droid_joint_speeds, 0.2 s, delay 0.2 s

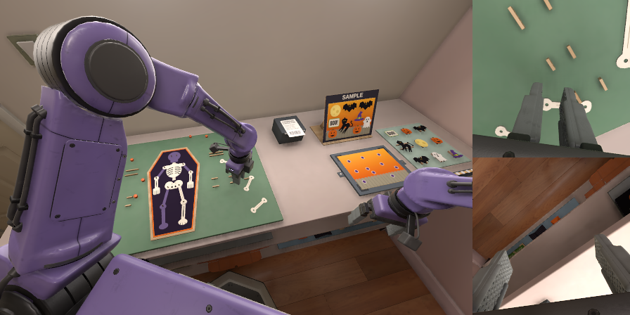R joints 162 24 -3 127 -25 -44 31, 399 -304 898, 0 0 -100, 0 100 0, 94. L joints 141 -2 21 106 -8 -44 -60, 468 114 862, -1 1 -100, 97 -25 -1, 22. Torso joints 698. Base. Head 16 50. Camera 124 21 1409, 61 18 -77, 28 -96 0

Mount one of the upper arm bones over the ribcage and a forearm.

[0.00, 0.00, 0.00, 0.00, 0.00, 0.00, 0.00, 0.00, -0.02, 0.00, 0.00, -0.02, 0.01, -0.01, 0.02, 0.77, 0.000, 0.000, 0.000, 0.00, 0.00, 0.00]
